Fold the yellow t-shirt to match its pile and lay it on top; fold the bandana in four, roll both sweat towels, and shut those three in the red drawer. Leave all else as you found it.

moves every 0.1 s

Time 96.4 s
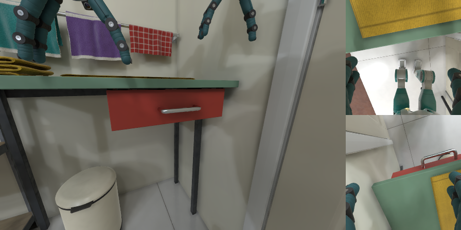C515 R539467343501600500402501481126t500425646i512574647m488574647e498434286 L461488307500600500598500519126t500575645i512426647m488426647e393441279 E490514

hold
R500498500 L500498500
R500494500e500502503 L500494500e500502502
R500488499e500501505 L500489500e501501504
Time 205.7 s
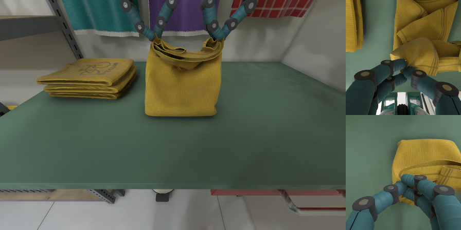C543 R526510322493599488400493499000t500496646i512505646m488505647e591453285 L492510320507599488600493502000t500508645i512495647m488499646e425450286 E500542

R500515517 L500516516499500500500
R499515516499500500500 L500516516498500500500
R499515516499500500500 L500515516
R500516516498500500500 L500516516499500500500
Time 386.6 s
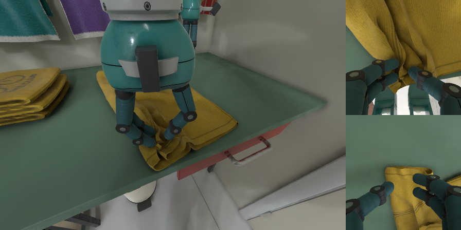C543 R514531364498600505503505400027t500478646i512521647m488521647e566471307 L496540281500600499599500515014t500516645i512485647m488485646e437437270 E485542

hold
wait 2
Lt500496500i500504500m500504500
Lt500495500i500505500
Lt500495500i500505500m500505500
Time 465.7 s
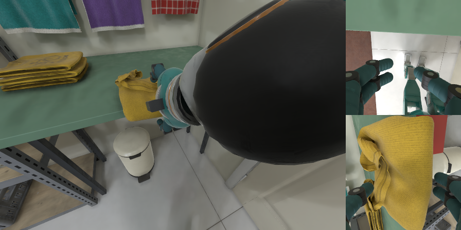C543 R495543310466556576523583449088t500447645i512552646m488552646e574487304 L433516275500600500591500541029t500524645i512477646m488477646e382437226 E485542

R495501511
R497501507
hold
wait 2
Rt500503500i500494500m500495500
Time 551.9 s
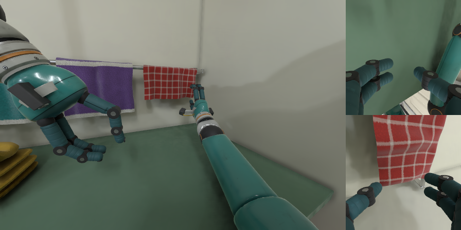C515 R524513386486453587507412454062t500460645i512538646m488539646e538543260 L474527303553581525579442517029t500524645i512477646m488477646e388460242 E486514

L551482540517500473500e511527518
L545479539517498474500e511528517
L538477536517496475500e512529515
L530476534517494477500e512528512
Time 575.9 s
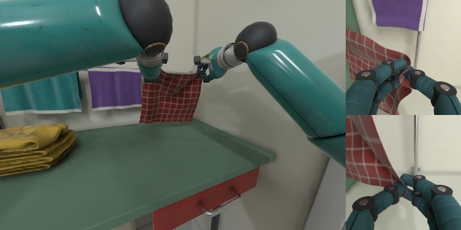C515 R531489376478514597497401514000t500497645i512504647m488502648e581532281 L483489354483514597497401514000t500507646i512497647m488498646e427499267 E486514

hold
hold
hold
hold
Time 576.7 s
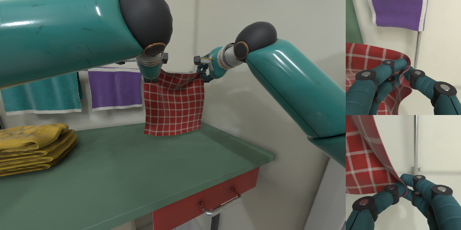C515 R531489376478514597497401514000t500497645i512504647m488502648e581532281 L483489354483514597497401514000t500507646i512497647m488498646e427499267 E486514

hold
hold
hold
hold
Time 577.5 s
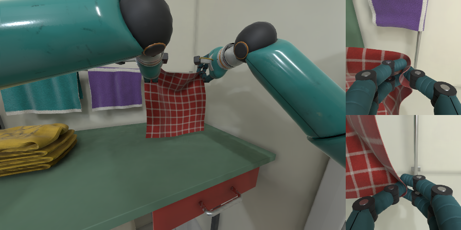C515 R531489376478514597497401514000t500497645i512504647m488502648e581532281 L483489354483514597497401514000t500507646i512497647m488498646e427499267 E486514

hold
hold
hold
hold
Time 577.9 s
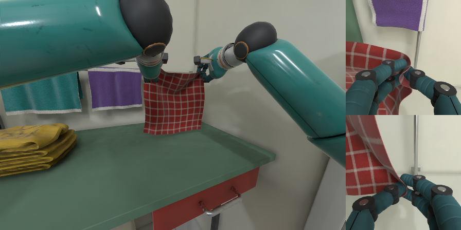C515 R531489376478514597497401514000t500497645i512504647m488502648e581532281 L483489354483514597497401514000t500507646i512497647m488498646e427499267 E486514

hold
hold
hold
hold
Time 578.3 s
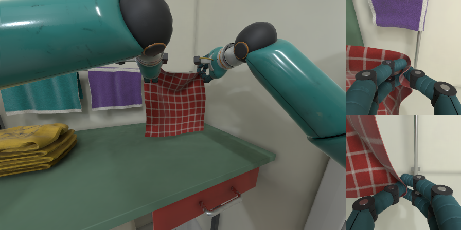C515 R531489376478514597497401514000t500497645i512504647m488502648e581532281 L483489354483514597497401514000t500507646i512497647m488498646e427499267 E486514

hold
hold
hold
hold
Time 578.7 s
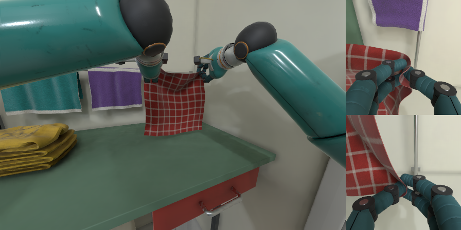C515 R531489376478514597497401514000t500497645i512504647m488502648e581532281 L483489354483514597497401514000t500507646i512497647m488498646e427499267 E486514

hold
hold
hold
hold
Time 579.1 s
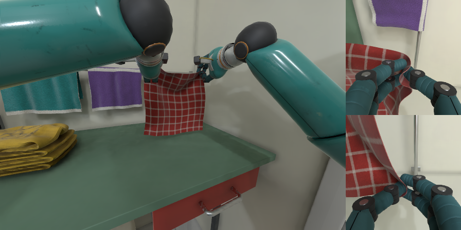C515 R531489376478514597497401514000t500497645i512504647m488502648e581532281 L483489354483514597497401514000t500507646i512497647m488498646e427499267 E486514

hold
hold
hold
hold
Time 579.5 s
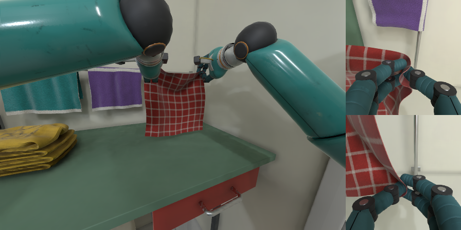C515 R531489376478514597497401514000t500497645i512504647m488502648e581532281 L483489354483514597497401514000t500507646i512497647m488498646e427499267 E486514

hold
hold
hold
hold
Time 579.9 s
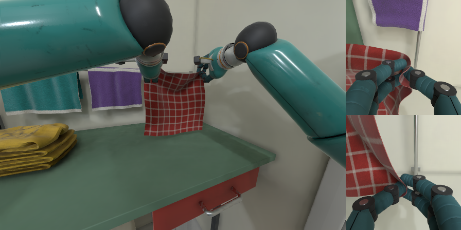C515 R531489376478514597497401514000t500497645i512504647m488502648e581532281 L483489354483514597497401514000t500507646i512497647m488498646e427499267 E486514

hold
hold
hold
hold
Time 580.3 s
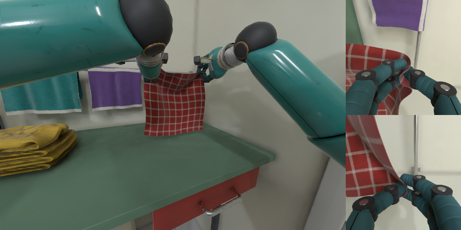C515 R531489376478514597497401514000t500497645i512504647m488502648e581532281 L483489354483514597497401514000t500507646i512497647m488498646e427499267 E486514

hold
hold
hold
hold
hold
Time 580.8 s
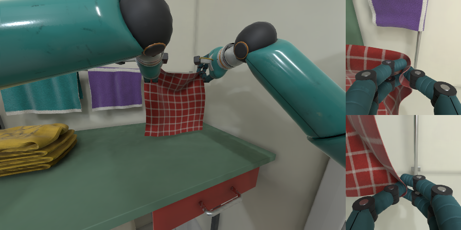C515 R531489376478514597497401514000t500497645i512504647m488502648e581532281 L483489354483514597497401514000t500507646i512497647m488498646e427499267 E486514

hold
hold
hold
hold
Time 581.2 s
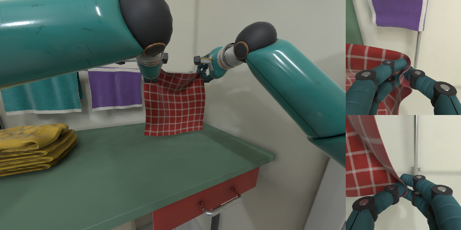C515 R531489376478514597497401514000t500497645i512504647m488502648e581532281 L483489354483514597497401514000t500507646i512497647m488498646e427499267 E486514

hold
hold
R502508496495500499500 L501508496495500499500
R504517492490500498500 L501517492490500498500
R504520493487500497500 L501521493487501498500
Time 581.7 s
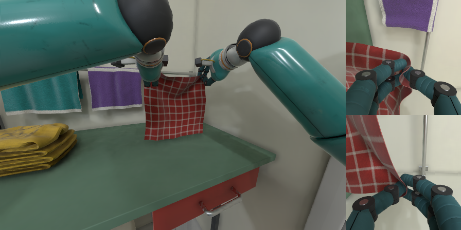C515 R532494374478524595495403523000t500497645i512504647m488502648e582532281 L483494352483524596496403523000t500507646i512497647m488498646e427500267 E486514

R502521497487500497500 L500521497486501498500
R498520504489500498500t500522487 L498520504489500498500
R495519510492500498500 L496519509492500499500
R493516514494500499500 L494517514494500499500
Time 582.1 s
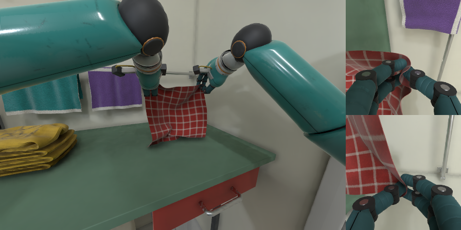C515 R531503376480538590491407537000t500497645i512504647m488502648e581530283 L482503354484538591493408538000t500507646i512497647m488498646e428501266 E486514

R493514516495500499500 L493515516495500499500
R493514517496500499500 L493514516496500499500
R493514517496500499500 L493514516496501499500
R492515516495500499500 L493515516495501499500
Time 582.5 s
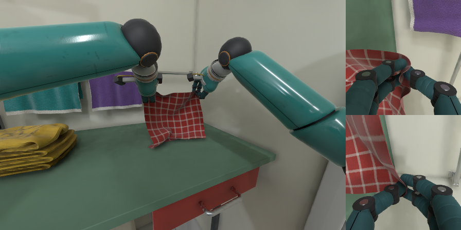C515 R528510383480544587490410543000t500497645i512504647m488503648e577528285 L479510361485545588492411544000t500507646i512497647m488499646e429501267 E486514

R492515516495500499500 L493516516495500500500
R493515516495500499500 L493516516496500500500
R493515516496500499500 L493515516496500499500
R493515516496500499500 L493515516496500499500
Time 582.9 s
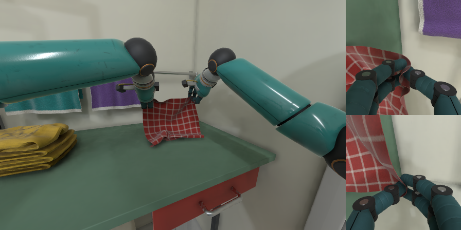C515 R524517390481551584489414549000t500497645i512504647m488503648e573525288 L476517368485551585491414550000t500507646i512497647m488499646e431501267 E486514

R493515516496500499500 L493515516496500499500m500517491
R492514516497500500500 L493516515496500500500
R492514516497500500500 L493515515497500500500
R493514517496500499500 L493515516497501499500
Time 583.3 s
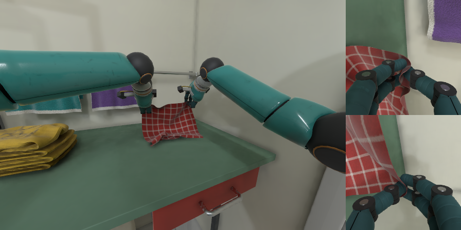C515 R521523397481555581488417554000t500497645i512504647m488503648e568521291 L472524375486555582490417555000t500507646i512497647m488499646e434500269 E486514

R494514515497500499500 L494514515497501499500
R496509509 L496509509498500500500
hold
hold
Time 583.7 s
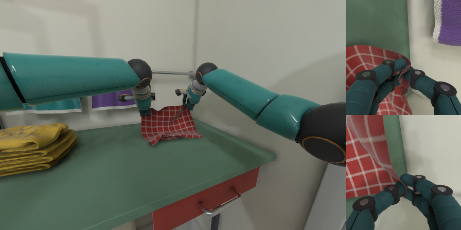C515 R519526401482557580488418555000t500497645i512504647m488503648e565518293 L471526378486557581490418556000t500507646i512497647m488499646e437499269 E486514

hold
hold
hold
R500500501
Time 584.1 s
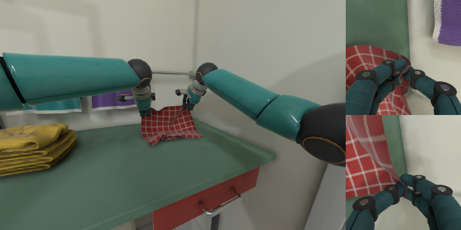C515 R520527401482557580488418555000t500497645i512504647m488503648e565519293 L471526378486557581490418556000t500507646i512497647m488499646e437499269 E486514

L501500501
R500500501499500500500
hold
hold
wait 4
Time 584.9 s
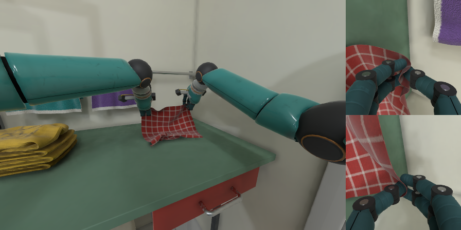C515 R520527401482558580488418556000t500497645i512504647m488503648e565518293 L471526379486557581490418556000t500507646i512497647m488499646e438499270 E486514

R501487498504500501500 L500487498503500500500
R502474495507500501500 L500474496507500501500
R503470493508500501500 L501469493508500501500
R502472491507500502500 L502471491508500501500
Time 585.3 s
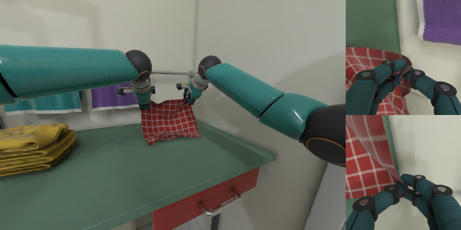C515 R520518399481550584489414549000t500497645i512504647m488503648e567519293 L471518377485551585491414550000t500507646i512497647m488499646e434498269 E486514

R503472490508500502500 L502472491508500501500
R504472489508500502500 L502472490508500502500
R504474487508500502500 L503472487509500502500
R504474485509500502500 L503473485509500501500
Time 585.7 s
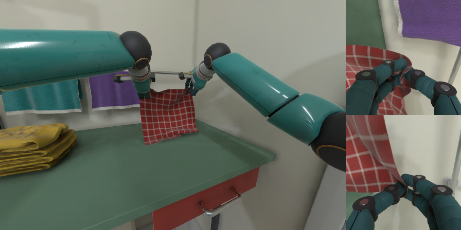C515 R522505395479539590492408538000t500497645i512504647m488503648e570522291 L473505372485539591494408538000t500507646i512497647m488498646e429497268 E486514

R505476483509500502500 L504476484508500501500
R505476481508500502500 L505476482508499501500
R506480479509501502500 L506479479509499502500e494506496
R506483477509500502500 L506482477509500502500
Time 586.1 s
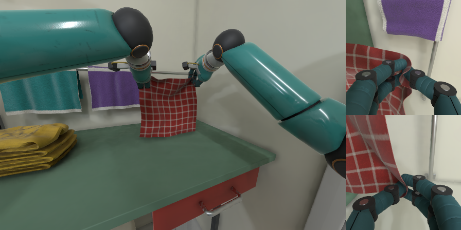C515 R524494386479526594495404526000t500497645i512504647m488503648e574526287 L475494364484527595495404526000t500507646i512497647m488498646e426498267 E486514

R507489474507500501500 L507488475507500501500
R508492471504500501500e513511488 L508492472505500501500
R509497471502500501500e514511488 L509496471
R509498471502500500500 L509497471502500500500
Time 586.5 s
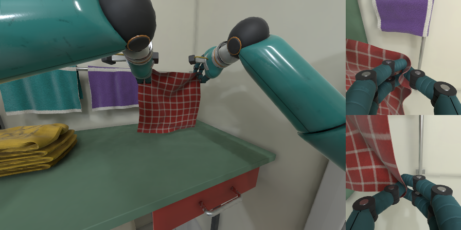C515 R528490374478519596496402519000t500497645i512504647m488502648e579531282 L479490352484519597497402519000t500507646i512497647m488498646e423501265 E486514

R509500471502500500500 L509499471
R509500471 L510500471501499500500
R510504472 L511503472
R510506474 L510506475
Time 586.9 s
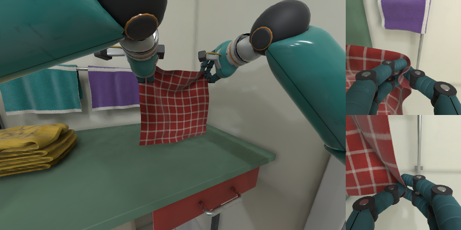C515 R532491362478517596496402517000t500497645i512504647m488502648e584536276 L483491339483517597497402517000t500507646i512497647m488498646e424503264 E486514

R506505484 L506505485
L502502495
hold
hold
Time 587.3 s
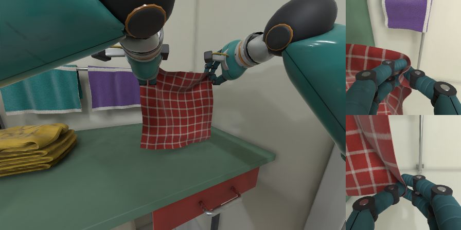C515 R534492357478518596496402517000t500497645i512504647m488502648e586538273 L485492335483518597497402517000t500507646i512497647m488498646e425504264 E486514

hold
hold
hold
hold
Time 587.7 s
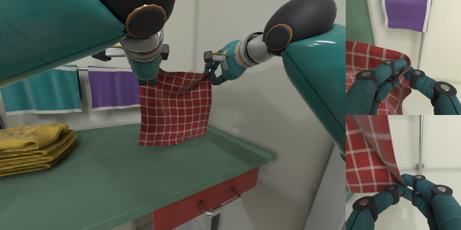C515 R533492358478518596496402517000t500497645i512504647m488502648e586538273 L485492335483518597497402517000t500507646i512497647m488498646e425504264 E486514

hold
hold
hold
hold
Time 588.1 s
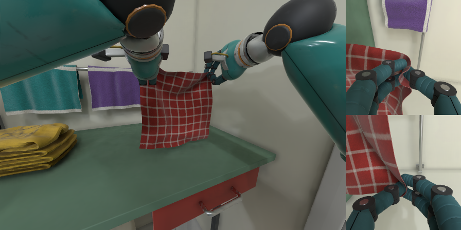C515 R533492358478518596496402517000t500497645i512504647m488502648e585538273 L485492335483518597497402517000t500507646i512497647m488498646e425504264 E486514

hold
hold
hold
hold
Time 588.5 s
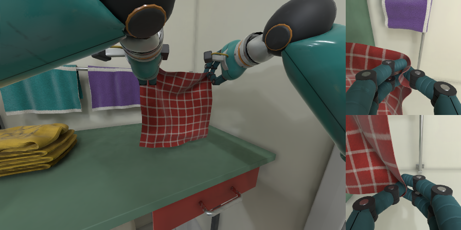C515 R533492358478518596496402517000t500497645i512504647m488502648e585538273 L485492335483518597497402517000t500507646i512497647m488498646e425504264 E486514

hold
hold
hold
hold
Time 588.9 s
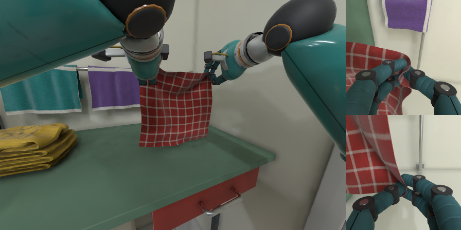C515 R533492358478518596496402517000t500497645i512504647m488502648e586538273 L485492335483518597497402517000t500507646i512497647m488498646e425504264 E486514

hold
hold
hold
hold
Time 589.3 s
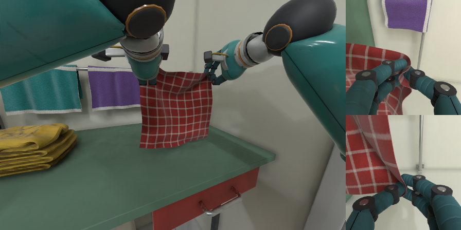C515 R533492358478518596496402517000t500497645i512504647m488502648e586538273 L485492335483518597497402517000t500507646i512497647m488498646e425504264 E486514

R501495499501500500500 L500495499501500500500
R501490497502500500500 L501490498502500501500
R501488497503500501500 L501488497503500501500
R501489498 L501489497
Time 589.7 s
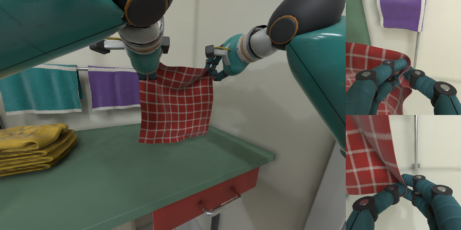C515 R534488357478515596497401514000t500497645i512504647m488502648e585538274 L485488334483515597498401514000t500506646i512497647m488498646e425503265 E486514

R501493499501500500500 L500493498501500500500
hold
L500500500
hold
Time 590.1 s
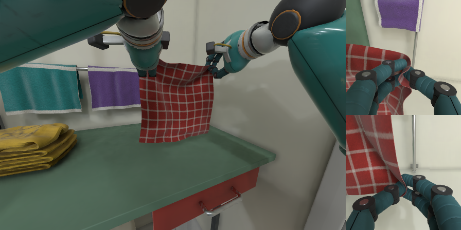C515 R534487356478514597497401514000t500497645i512503647m488502648e585537275 L485487334483514598498401514000t500506646i512497647m488498646e425502265 E486514

hold
hold
hold
hold
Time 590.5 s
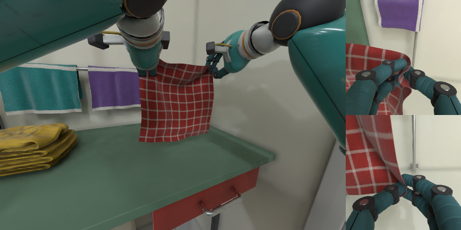C515 R534487356478514597497401514000t500497645i512504647m488502648e585537275 L485487334483514598498401514000t500506646i512497647m488498646e425502265 E486514

hold
hold
hold
hold
R498506504499500500500 L498507505499500500500
